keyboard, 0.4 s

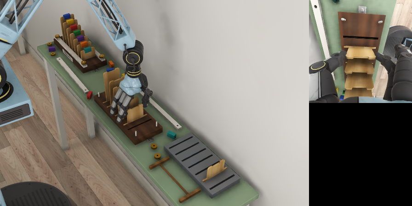R -85 1182 1408, -1 100 -2, -82 -2 -57, 76, tips 0 -50 176, 30 99 175, 0 49 178, -30 95 176. Base. Camera 1284, 0 63 77, 100 0 0

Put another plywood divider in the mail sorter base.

> z2 thumb 0 -22 4 middle 0 35 7
